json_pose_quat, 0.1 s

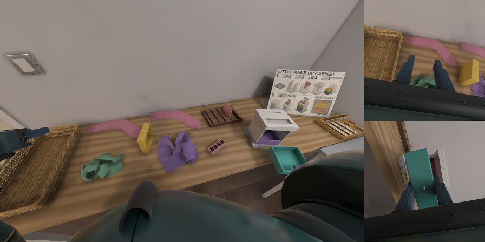R 206 -540 77, 100 0 9, -9 5 99, 36. L 465 355 301, 83 -8 -55, -10 -100 0, 38. Base. Head -15 44. Camera 109 -21 587, 69 -19 -69, -26 -97 0
{"right": {"position": [0.206, -0.540, 0.077], "rotation": [0.536, 0.466, 0.487, 0.509], "gripper": 0.036}, "left": {"position": [0.465, 0.355, 0.301], "rotation": [0.024, 0.880, -0.042, 0.472], "gripper": 0.038}, "base": [0.000, 0.000, 0.000], "head": [-0.261, 0.768]}

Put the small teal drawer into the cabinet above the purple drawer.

{"right": {"position": [0.233, -0.541, 0.077], "gripper": 0.001}, "head": [-0.259, 0.768]}
